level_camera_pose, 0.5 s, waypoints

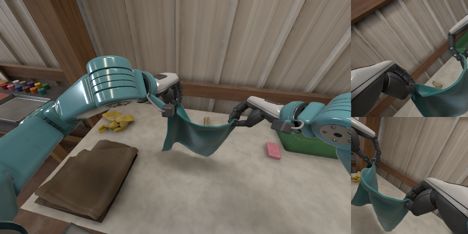R 181 292 294, -39 90 21, -2 -23 97, 0, tips 15 48 121, 23 56 125, 4 56 124. L 0 247 341, 25 92 30, -36 37 -86, 0, tips 17 -44 122, 22 -59 126, 4 -53 124. Base. Head 18 42. Camera 580, 0 67 74, 100 0 0
R545573323461590521498477597000t500500500i500500500m500500500 L500562335525592530464537414000t500500500i500500500m500500500 B500500500 E500500

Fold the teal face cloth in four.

R550570320483594529504471596000t504526485i496477489m501489495 L500568331525594524464532412000t503472484i497524488m501509496 E499500
